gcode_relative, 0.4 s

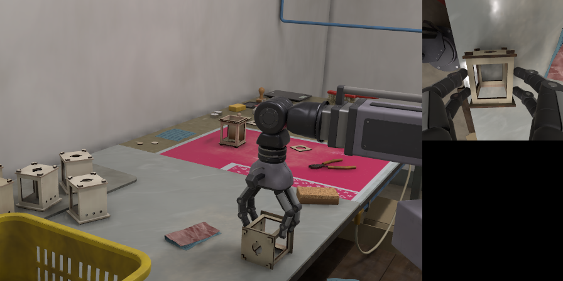R 364 385 79, 0 0 -100, 73 68 0, 72, tips 18 -47 147, 18 41 147, -18 42 147, -18 -46 147. Camera -641 756 582, 93 -22 -29, -22 -97 3

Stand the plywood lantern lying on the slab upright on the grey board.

G91 G1 X1.5 Y-1.6 Z1.0 A2.0 B2.0 C0.0 S103.5
M100 (thumb) 0.0 -14.6 0.0
M100 (index) 0.0 18.8 0.2
M100 (middle) 0.0 18.8 0.2
M100 (ring) 0.0 -14.6 -0.1
